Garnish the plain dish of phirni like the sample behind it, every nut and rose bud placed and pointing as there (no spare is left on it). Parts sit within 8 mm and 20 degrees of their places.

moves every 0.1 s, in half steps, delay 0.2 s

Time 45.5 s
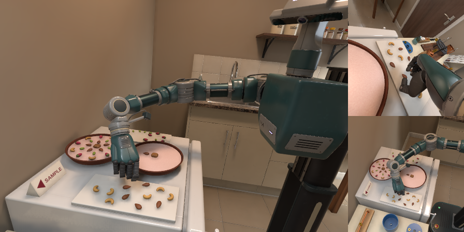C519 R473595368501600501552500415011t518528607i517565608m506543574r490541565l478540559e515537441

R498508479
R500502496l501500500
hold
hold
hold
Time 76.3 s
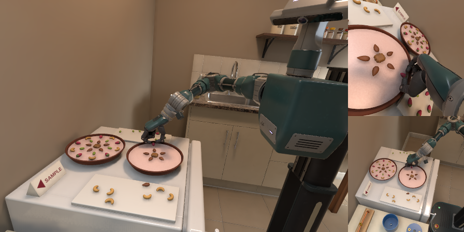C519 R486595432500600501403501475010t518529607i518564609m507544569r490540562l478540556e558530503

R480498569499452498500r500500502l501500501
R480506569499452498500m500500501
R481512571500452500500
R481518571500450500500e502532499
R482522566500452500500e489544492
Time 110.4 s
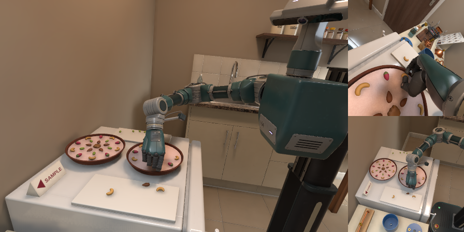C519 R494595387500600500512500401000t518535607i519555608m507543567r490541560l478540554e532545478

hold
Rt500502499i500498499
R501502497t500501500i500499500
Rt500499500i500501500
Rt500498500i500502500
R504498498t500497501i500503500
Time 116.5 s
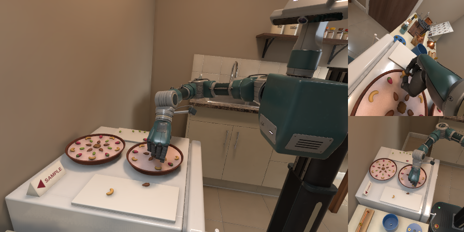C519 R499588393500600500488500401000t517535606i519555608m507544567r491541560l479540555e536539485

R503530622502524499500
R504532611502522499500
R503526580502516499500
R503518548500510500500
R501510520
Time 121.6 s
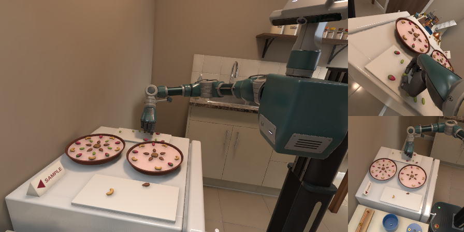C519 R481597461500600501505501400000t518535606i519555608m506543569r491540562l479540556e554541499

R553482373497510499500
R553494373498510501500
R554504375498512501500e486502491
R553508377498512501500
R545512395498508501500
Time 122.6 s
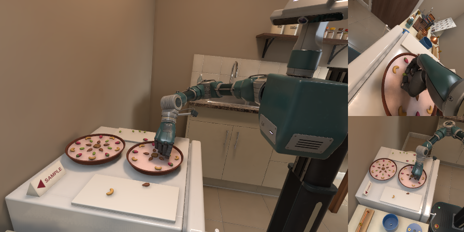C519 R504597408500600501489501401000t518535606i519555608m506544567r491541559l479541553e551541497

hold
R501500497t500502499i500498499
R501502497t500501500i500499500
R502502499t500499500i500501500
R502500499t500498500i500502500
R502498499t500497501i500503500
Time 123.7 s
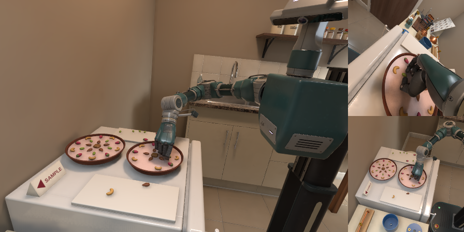C519 R503596408500600500488500401007t518530606i518562608m506544568r491541561l478541554e551542497

R451486580502526499500m500500502r500500502l500500502e530480523
R440494597500530500500m500500502r500500502e535482524
R436498606500534500500m500501502
R434498607501536502500r500499501l500499501
R434500607501536502500r500499501
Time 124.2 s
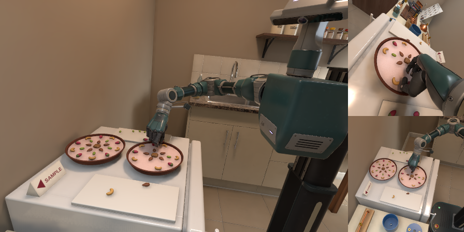C519 R492593427500600500467500405007t518531606i518563608m506542573r490541565l478541558e558538502

R434500607501534502500m500501501
R434502607502534499500l501499501
R436506606503534501500e495496498
R441512599503534501500e488498495
R447516589501530502500e482502491
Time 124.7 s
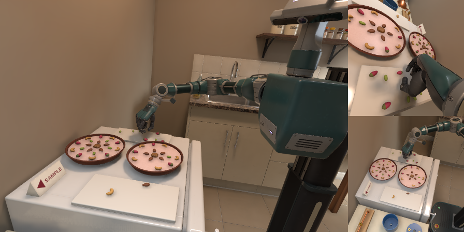C519 R473593457501600500439500421008t518531606i518563608m506544574r490540566l478539559e562537504

R461516563501522502500e484508490
R477512537503514501500
R490506516
hold
hold
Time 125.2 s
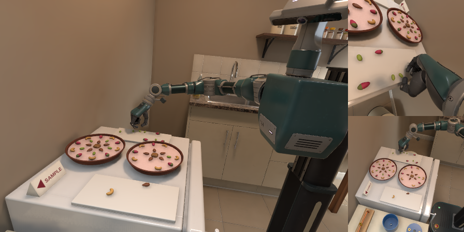C519 R462597475501600500424501435008t518531606i518563608m506544574r490540566l479539559e559538502

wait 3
R503498496
hold
hold
R506514490
R508530485
R507530487
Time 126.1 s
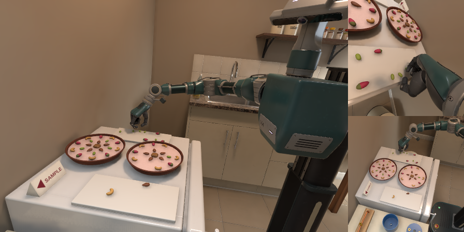C519 R462597476500600501424501436008t518531606i518563608m506544574r490540566l479539559e559538502

R503518494
hold
hold
hold
Rt500505500i501495500
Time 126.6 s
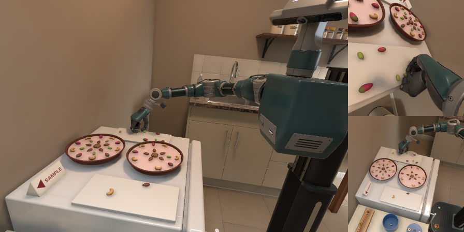C519 R463603474500600501424501436008t518531606i518563608m506544574r490540566l479539559e559540502

R501500497
Ri501495500
Ri500495500
Rt500501500i500495500
Rt500498500i500499500
Rt500500498i500498498m500500499r500500499
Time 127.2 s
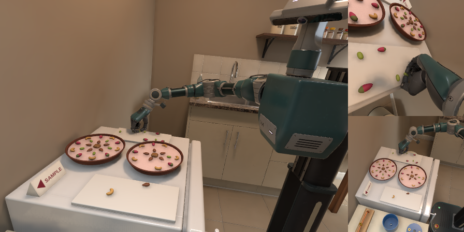C519 R463603474500600501423501436000t518535607i519558608m506544574r490540566l479539559e559540502

Rm500500497r500500497l500500498
R503494496t500503498i500497498
R505482493m500500497r500500497l501500497
R509466477500498500500i500498500m500500497r500500497
R515454451500494500500m500500497l501501498
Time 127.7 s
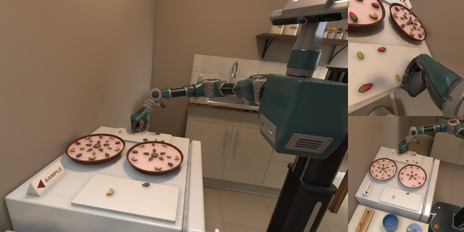C519 R463603474500600501424501436000t517535605i519556607m506544572r490540564l479539558e559540502

R523450423501492502500i501497499m500500497r500501498l500501498
R532452397500488500500t501503500m500500497r500501498e496480502
R536464384500486500500l500501498e489484497
R538480379500486500500e482494491
R538498379497486499500r500501499e474506484
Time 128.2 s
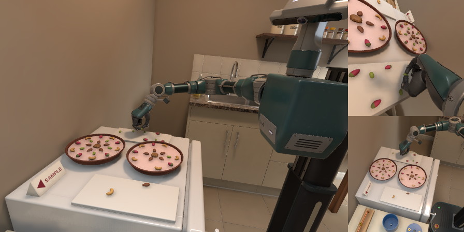C519 R468592458500600501428501431000t517535606i519555608m506544567r490540561l479540555e560536503

R538512379497486499500e469512480
R535520391500488500500e468512478
R530526410500490500500e470516477
R519526438498494501500e480516483
R512522467
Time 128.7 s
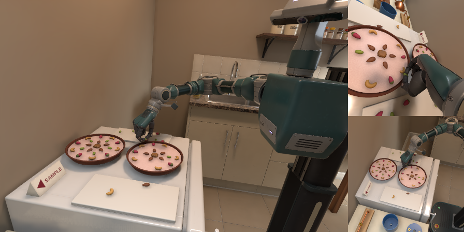C519 R477592427500600501437501422000t518535606i519556608m506544566r490541559l479541553e552536499

R507512487500498500500
R503504496
hold
hold
hold
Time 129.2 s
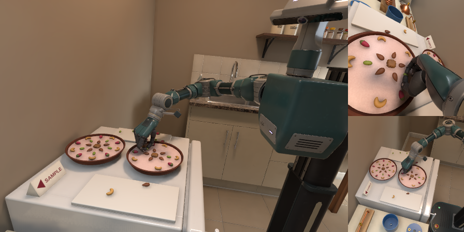C519 R480597419500600501439501420000t518535606i519556608m506544566r490541559l479541553e549539496

R504500498t500501499i500498499
R504502498t500499500i500499500
Ri500501500
R501500497t500498500i500502500
R501498497t500497501i500503500
R501494497t500496500i499506500m500500501r500500501l500500501
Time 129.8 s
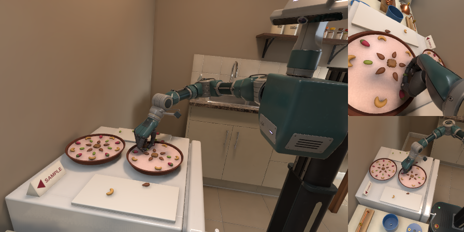C519 R480597419500600501439501420000t518534606i519555608m506544566r490541559l479541553e549539496

R500488500i499506500m500500504r500500502l500498502
R496482509500504500500t500499500m500500506l500498503
R485478532500510500500m500500506r500500502l501499503
R474478559500518500500r500500502l501499503
R461486588500526500500m500500502r500500502l500500502
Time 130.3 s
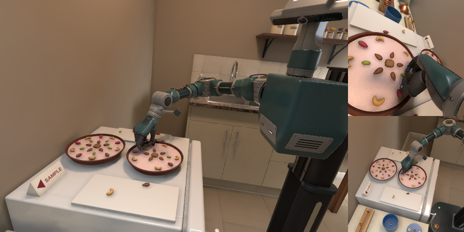C519 R479595420500600500438500422008t518531606i518563608m506544571r490541561l478539556e550538497

R452494606501530502500r500500502l500500502
R448500616503534501500r500500502e521492514
R446500616502534499500l500500502e511492508
R446502616500534500500r500500502e505492504
R448506613501534502500r500499501
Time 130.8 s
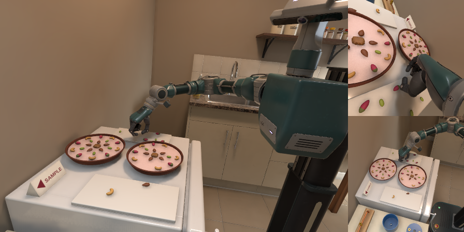C519 R466592447500600501420501441008t518531607i518563608m506544574r490541564l479539559e556536501

R457512595503528501500r500499501
R467518571503522501500
R482518539501514502500
R493512517
hold
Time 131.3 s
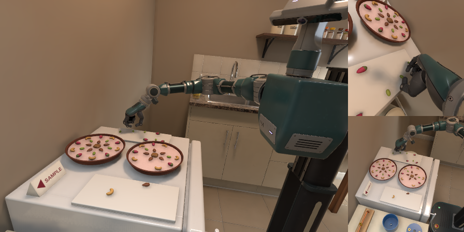C519 R454596473500600500407501463008t518531607i518563608m506544574r490540566l478539560e555536501

hold
hold
R503516489
R505532484
R504530487
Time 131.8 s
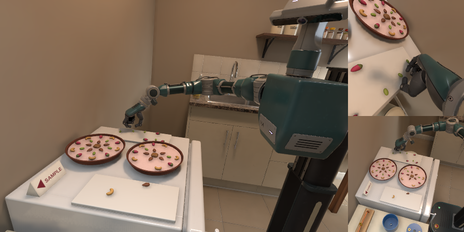C519 R454597474500600500407500464008t518531607i518563608m506544574r490540566l478539560e555537500

R502516495
R501506497
hold
hold
R503498496
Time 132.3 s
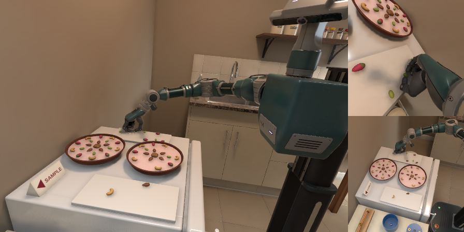C519 R454603472500600500407500464008t518531607i518563608m506544574r490540566l478539560e555539500

Rt500503500i500497500
Rt500505500i500495500
Ri500495500
Ri501494500
Ri501494500
Rt500501500i501494500
Rt500499498i500499498l501500499
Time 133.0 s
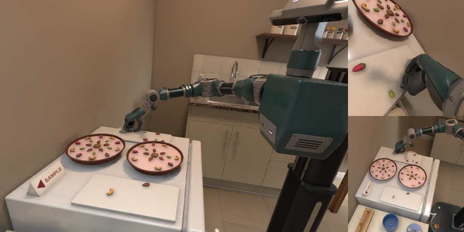C519 R454603472500600500407500464000t518535607i519557608m506544574r490540566l478539560e555539500

Rt500501498i500499498m500500497r500500497l501500497
hold
R503488494t500504499i500497499m500500497r500500497
R509476486500502500500m500500497r500500497l500500497
R519462463500504500500m500500497
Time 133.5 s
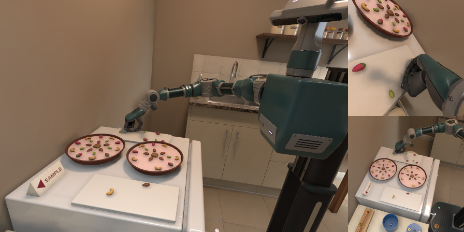C519 R454603472500600500407500464000t517535606i519556608m506544571r490540563l479539557e555539500

R533456438500506500500t501503499m500500497r500501497l500501498
R547458408501510502500i501496498m500500497l500501499
R556466387501512502500l500501499e502484504
R562482377500512500500e491492496
R563494374499512498500
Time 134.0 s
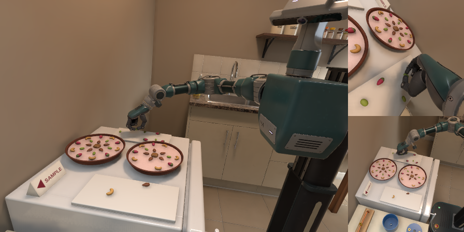C519 R462593456499600501405500469000t518535606i519555608m507544567r490541560l479540554e557536502

R564500376499512498500
R564498376500512500500
R563498374500514500500e447520460
R563500374498514501500e438522447
R560504383498512501500e437524440
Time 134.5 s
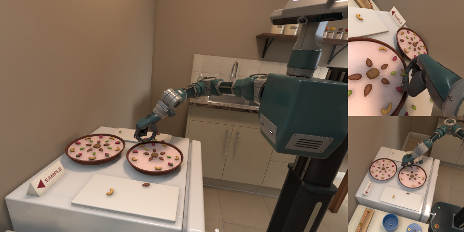C519 R479592424500600501402500480000t518535606i519555608m507544566r490541560l478540554e551537498

R556510396499510498500
R541516424499508498500
R524520451500504500500
R513520477
R505516493
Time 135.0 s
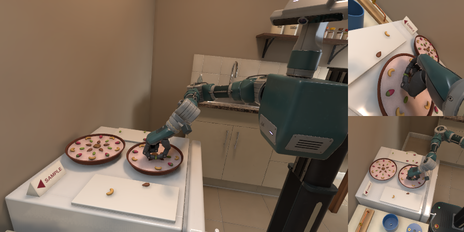C519 R492594399500600500401500489000t518535606i519555608m507544566r490541560l478540554e536544482

hold
hold
hold
R501502497t500501499i500498499
Rt499500500i500499500
Rt500499500i500501500
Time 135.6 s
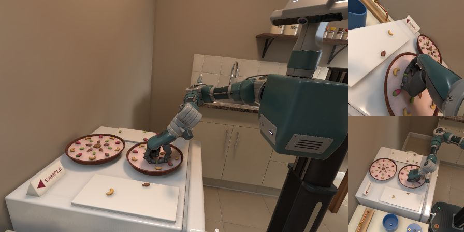C519 R493598396500600500401500490000t518535606i519555608m507544566r490541560l478540554e535547480

Rt500498500i500502500
Rt501497501i500503500
R502496499t501497500i500503500
R501490502t500497500i499506500m500500503r500500502l500500502
R501482511t499499500m500500505r500498503
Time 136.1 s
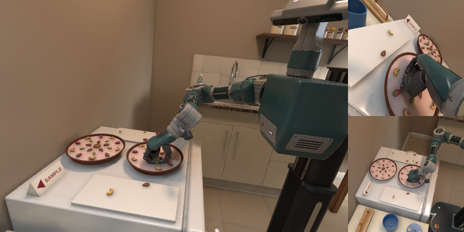C519 R493598396500600500401500490003t518532607i519558608m507544566r490541560l478540554e535547480

R498478535m500500506r500498503
R494478562500502500500m500500505r500499503l500500502
R492486592e563472569
R491494613l500500502e582466579
R491498625502502499500r500500502l500500502e592468576
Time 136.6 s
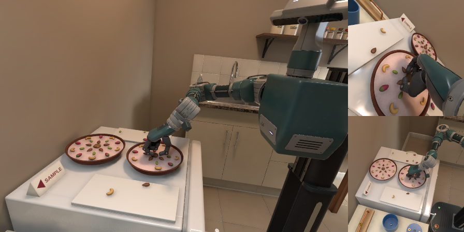C519 R492593406500600500400500490008t517531607i518563608m507544573r491539563l478540557e539544486

R490500627m500500501e595474565
R489502625r500501502l501499502e594476555
R491506620e586474543
R492512601
R493518578
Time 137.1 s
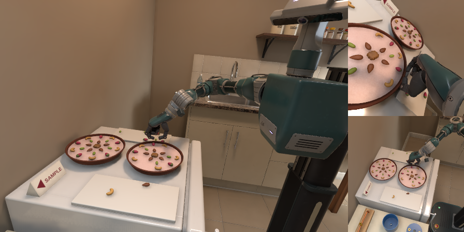C519 R489594440500600500400500492008t517531607i518563608m507543574r491540566l479539559e563536505

R496518545
R500514518
hold
R502502499
hold
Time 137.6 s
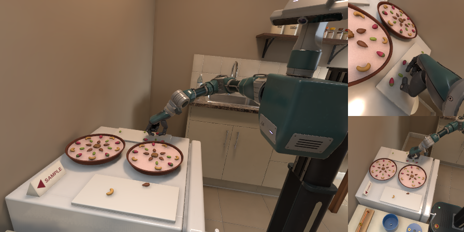C519 R488597454500600500400500492008t517531607i518563608m507543574r491540566l479539560e574534509

hold
R500514491
R499528485
R500528487
R501518493
hold
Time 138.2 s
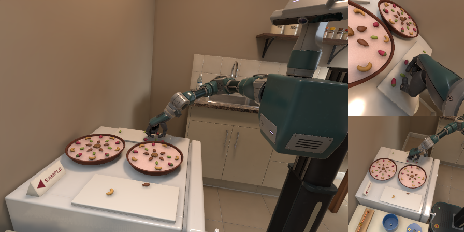C519 R487601453500600500400500492007t517531607i518563608m507543574r491540566l479539560e573535508

R504502498
hold
hold
Rt500503500i500496500
Rt500505500i500494500
Ri501494500
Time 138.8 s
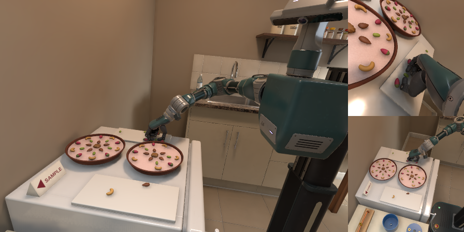C519 R487603453500600500400500492007t517531607i518563608m507543574r491540566l479539560e572536508

Ri501494500
Ri501494500
Rt500498499i500499499
R502500499t500501498i500498498m500500498r499500498l500500498
Rt501502498m500500497r499500497l500500497
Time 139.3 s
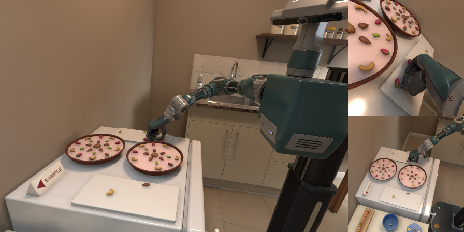C519 R487603453500600500400500492000t517535607i519556609m507543574r491540566l479539560e572536508

R502498499t501504499i501497499
R501488497m500500497r500500497l501500497
R502476495500502500500m500500497r500500497
R507462483500510500500t500503499i500496498m500500497l501501498
R511456465501520502500m500500497r500501498l500501498
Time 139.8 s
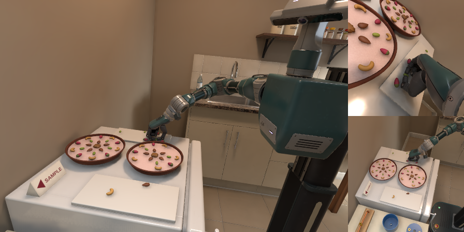C519 R487603453500600500400500492000t518535606i519555608m507544571r490540563l479539557e572536508

R520460431500536500500r500501498
R528470402500550500500e413518460
R531488391500558500500e391532438
R531502396501558502500e387540422
R528514420501544502500
